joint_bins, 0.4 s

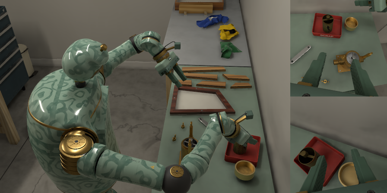R joints 88 24 -84 82 69 -62 -119, 671 -56 224, 68 30 -67, 38 -92 -2, 44. L joints 91 54 -55 133 -133 106 12, 433 162 367, 56 -33 -77, -51 -86 0, 44. Torso joints 374. Base. Camera 282 -943 1104, 0 81 -59, 100 -4 -7

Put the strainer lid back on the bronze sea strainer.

110 127 124 121 107 148 123 212 128 128 128 128 128 128 128 101 128 128 128 128
